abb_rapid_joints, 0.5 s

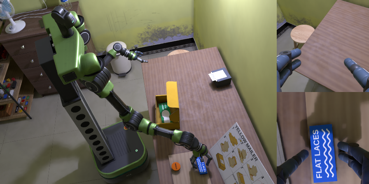R joints 48 19 75 8 -50 138, 463 -685 789, -10 -33 -94, -96 28 0, 56, tips 0 -37 145, 12 36 146, -12 37 146. L joints 25 -18 124 55 -80 54, 492 268 902, 75 5 -66, 7 -100 2, 84, tips 0 51 146, 12 -50 147, -12 -50 147. Torso joints 618. Base. Camera 87 -1226 2339, 12 63 -77, 91 -37 -16
T_ROB_R: MoveAbsJ [47.8,18.7,74.7,8.4,-50.2,138.1], vmax, fine, tool0;
T_ROB_R: g_MoveTo 56.5;
T_ROB_R: Set_thumb [0.0,-36.7,145.3];
T_ROB_R: Set_index [11.5,36.3,146.2];
T_ROB_R: Set_middle [-11.5,37.4,146.1];
T_ROB_L: MoveAbsJ [24.6,-17.9,123.6,55.4,-80.2,54.4], vmax, fine, tool0;
T_ROB_L: g_MoveTo 83.9;
T_ROB_L: Set_thumb [0.0,50.7,145.8];
T_ROB_L: Set_index [11.5,-50.0,146.8];
T_ROB_L: Set_middle [-11.5,-50.4,146.8];
Set_torso [617.8];
Set_base [0.0,0.0,0.0];

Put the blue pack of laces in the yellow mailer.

T_ROB_R: MoveAbsJ [47.8,18.8,74.4,8.5,-49.8,138.0], vmax, fine, tool0;
T_ROB_R: g_MoveTo 41.2;
T_ROB_R: Set_thumb [0.0,-27.5,145.4];
T_ROB_R: Set_index [11.5,28.4,146.2];
T_ROB_R: Set_middle [-11.5,31.3,146.1];
T_ROB_L: MoveAbsJ [24.5,-17.8,123.7,55.4,-80.2,54.4], vmax, fine, tool0;
T_ROB_L: g_MoveTo 84.4;
T_ROB_L: Set_thumb [0.0,50.6,145.7];
T_ROB_L: Set_index [11.5,-49.7,146.7];
T_ROB_L: Set_middle [-11.5,-50.3,146.9];
Set_base [0.2,0.0,0.0];
